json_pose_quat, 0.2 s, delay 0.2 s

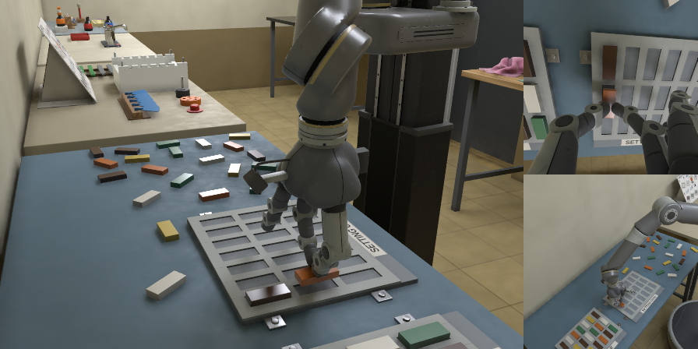R 487 464 58, -5 -8 -100, -13 -99 8, 1, tips 0 -13 176, 30 106 171, 0 11 178, -30 106 171. Base. Camera 842 963 419, -44 -82 -37, -88 47 0
{"arm": {"position": [0.487, 0.464, 0.058], "rotation": [0.041, 0.997, -0.065, -0.023], "gripper": 0.001, "thumb": [0.000, -0.013, 0.176], "index": [0.030, 0.106, 0.171], "middle": [0.000, 0.011, 0.178], "ring": [-0.030, 0.106, 0.171]}, "base": [0.000, 0.000, 0.000]}

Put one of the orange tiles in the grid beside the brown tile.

{"arm": {"position": [0.489, 0.464, 0.045], "thumb": [0.000, -0.006, 0.172], "index": [0.030, 0.109, 0.170], "middle": [0.000, -0.001, 0.173], "ring": [-0.030, 0.109, 0.170]}}
